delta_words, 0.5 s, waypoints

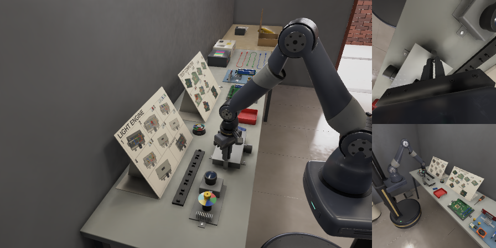R 155 707 868, -1 100 0, -81 0 -59, 8. Base. Camera 771, -1 53 85, 100 2 0

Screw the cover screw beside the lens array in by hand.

R left 1 up 1 cw 29 close 8 B500500500
